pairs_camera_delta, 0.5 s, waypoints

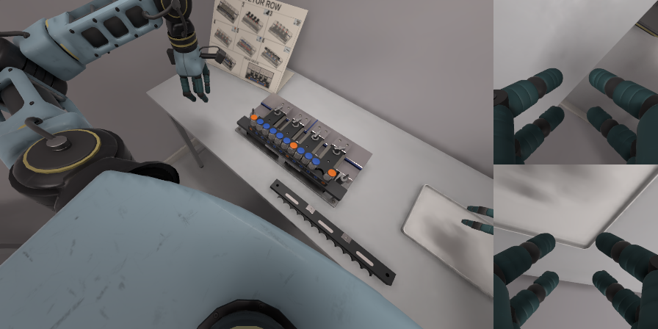R 595 138 415, 14 -2 99, -95 -28 13, 31, tips 19 -24 131, 19 24 131, -19 23 131, -19 -23 131. L -141 -216 501, 0 44 90, -7 90 -44, 20, tips 19 18 131, 19 -18 131, -19 -18 131, -19 18 131. Base. Camera 550, 0 -44 -90

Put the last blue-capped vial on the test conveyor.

R: position x=+141 y=+66 z=-7 rotation rx=-0.2 ry=+10.4 rz=+20.7 thumb thumb_x=+0 thumb_y=-1 thumb_z=+0 index index_x=+0 index_y=+0 index_z=+0 middle middle_x=+0 middle_y=+0 middle_z=+0 ring ring_x=+0 ring_y=+0 ring_z=+0 | L: position x=+0 y=+0 z=+0 grip=-1 index index_x=+0 index_y=+0 index_z=+1 middle middle_x=+0 middle_y=+0 middle_z=+0 ring ring_x=+0 ring_y=+0 ring_z=+0 | base forward=+0 left=+0 turn_left=+0.0
